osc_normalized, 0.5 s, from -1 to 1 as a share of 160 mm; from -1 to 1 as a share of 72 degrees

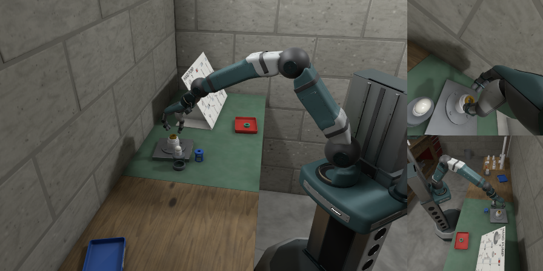R 472 -505 897, 2 -3 -100, 62 -79 4, 39, tips 15 20 124, 21 74 125, 4 74 125. Base. Camera 874 596 1572, -38 -77 -52, -90 44 0

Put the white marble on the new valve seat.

[0.096, 0.503, -0.002, 0.003, -0.001, 0.082, 0.18, 0.000, 0.000, 0.000, 0.000, 0.000, 0.000, 0.000, 0.000, 0.000, 0.000, 0.000, 0.000]
